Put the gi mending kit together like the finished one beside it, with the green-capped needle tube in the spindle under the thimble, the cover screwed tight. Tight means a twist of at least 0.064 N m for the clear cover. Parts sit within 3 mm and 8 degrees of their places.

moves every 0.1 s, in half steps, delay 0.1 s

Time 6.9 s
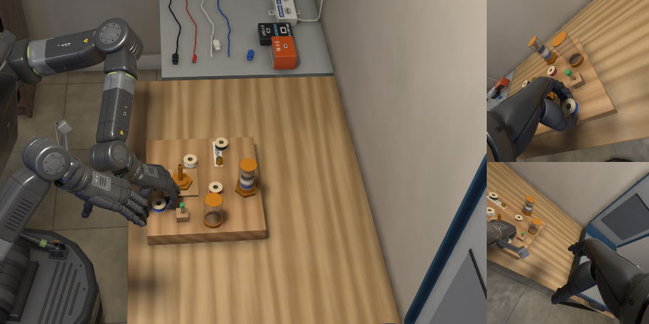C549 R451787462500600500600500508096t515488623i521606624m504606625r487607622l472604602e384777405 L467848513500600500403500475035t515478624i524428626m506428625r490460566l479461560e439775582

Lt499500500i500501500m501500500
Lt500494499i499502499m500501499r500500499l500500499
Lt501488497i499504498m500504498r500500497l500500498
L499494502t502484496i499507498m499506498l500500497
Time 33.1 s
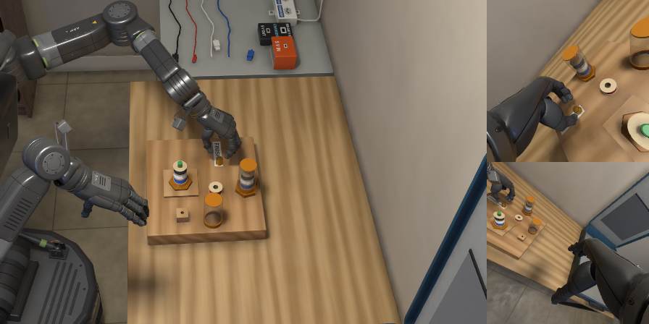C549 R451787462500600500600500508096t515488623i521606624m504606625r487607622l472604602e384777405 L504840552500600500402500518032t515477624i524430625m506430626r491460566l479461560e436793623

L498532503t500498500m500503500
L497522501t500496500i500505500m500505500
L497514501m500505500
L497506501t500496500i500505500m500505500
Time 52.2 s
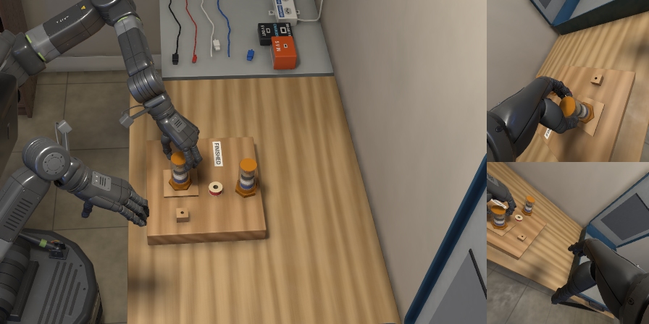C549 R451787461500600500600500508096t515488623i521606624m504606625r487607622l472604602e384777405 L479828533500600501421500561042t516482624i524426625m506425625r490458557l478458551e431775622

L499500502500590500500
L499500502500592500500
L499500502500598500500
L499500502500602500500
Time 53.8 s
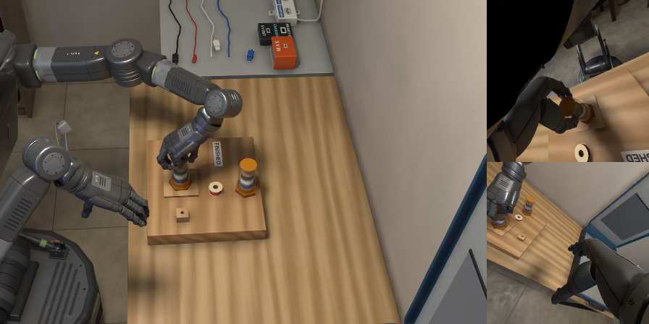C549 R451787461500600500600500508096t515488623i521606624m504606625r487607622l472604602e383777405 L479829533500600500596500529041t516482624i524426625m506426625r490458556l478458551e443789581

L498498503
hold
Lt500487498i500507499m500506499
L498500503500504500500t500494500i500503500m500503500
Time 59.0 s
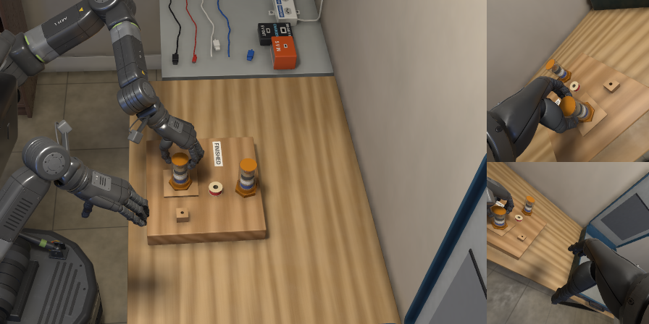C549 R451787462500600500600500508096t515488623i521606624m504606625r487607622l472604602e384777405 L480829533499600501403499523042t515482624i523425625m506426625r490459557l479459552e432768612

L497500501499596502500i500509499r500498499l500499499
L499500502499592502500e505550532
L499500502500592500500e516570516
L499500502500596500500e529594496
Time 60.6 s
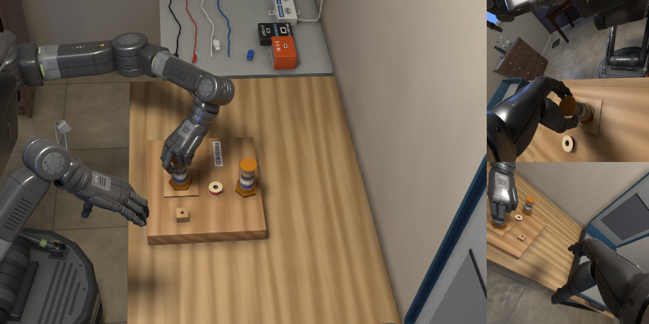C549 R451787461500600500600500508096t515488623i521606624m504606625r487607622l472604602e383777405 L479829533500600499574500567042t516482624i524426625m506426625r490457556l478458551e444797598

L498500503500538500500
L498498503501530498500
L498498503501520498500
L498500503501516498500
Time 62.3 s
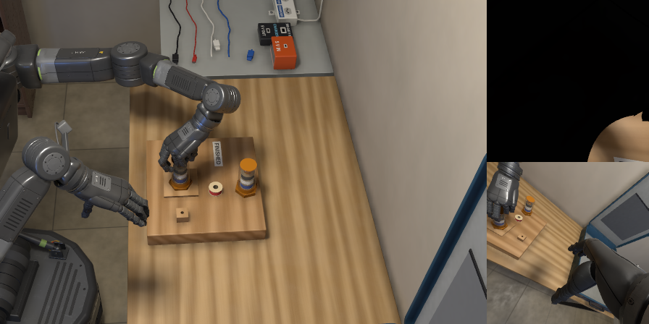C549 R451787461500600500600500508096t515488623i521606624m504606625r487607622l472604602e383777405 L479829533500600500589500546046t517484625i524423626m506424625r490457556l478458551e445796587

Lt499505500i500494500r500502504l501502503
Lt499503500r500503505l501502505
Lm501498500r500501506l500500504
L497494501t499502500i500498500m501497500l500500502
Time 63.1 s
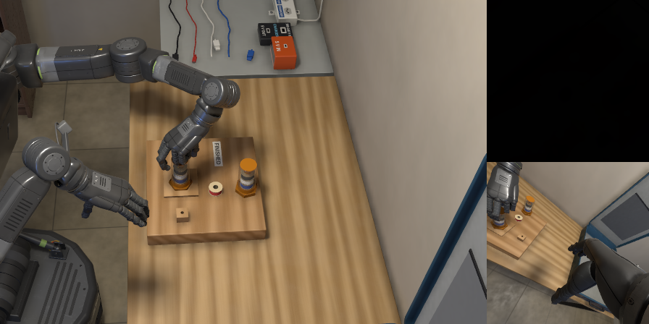C549 R451787461500600500600500508096t515488623i521606624m504606625r487607622l472604602e383777405 L479824533500600500585500553063t515492625i524415626m506414625r490460565l478460558e444794588

L489416538498468499500e488464554
L485418555498468499500l501500501
L482426570499468502500
L483438573499468502500
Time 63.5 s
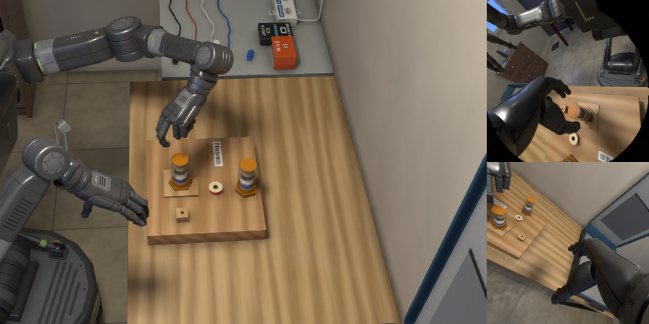C549 R451787461500600500600500508096t515488623i521606624m504606625r487607622l472604602e383777405 L478810540501600500573499569063t515492625i524414626m506414625r490460566l478460559e442786599

L483456568500468500500l500501501
L484478557500470500500
L488500535500478500500e484504549
L495514518e492508526
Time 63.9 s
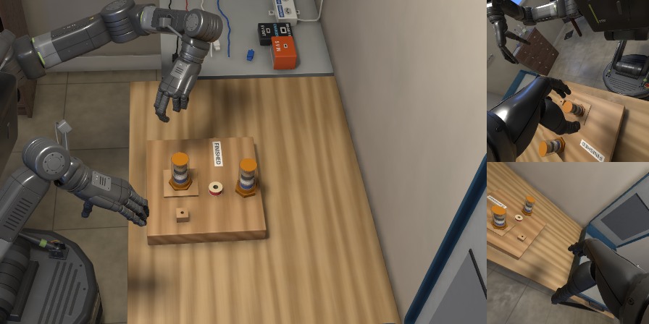C549 R451787462500600500600500508096t515488623i521606624m504606625r487607622l472604602e383777405 L474801554501600500554500584063t515492625i524414626m506414625r490460566l479461560e437784615

L498512503502496501500e497504508
L500504500
L497498501500500500500
hold
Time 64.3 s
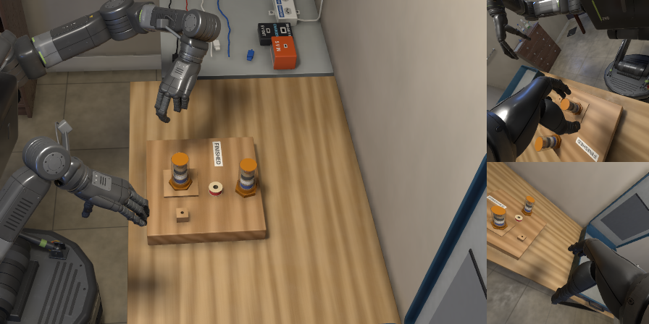C549 R451787462500600500600500508096t515488623i521606624m504606625r487607622l472604602e384777405 L474803555500600500551500586063t515492625i524414626m506414625r490460566l479461560e436784619

hold
hold
hold
hold
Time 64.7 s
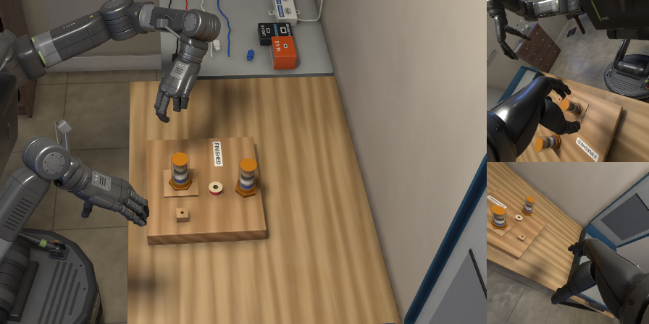C549 R451787462500600500600500508096t515488623i521606624m504606625r487607622l472604602e384777405 L474803555500600500551500586063t515492625i524414626m506414625r490460566l479461560e436785619

hold
hold
hold
hold
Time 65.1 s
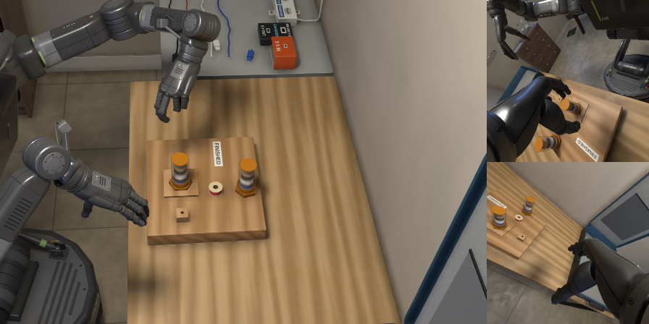C549 R451787462500600500600500508096t515488623i521606624m504606625r487607622l472604602e384777405 L474803555500600500551500586063t515492625i524414626m506414625r490460566l479461560e436785619

done
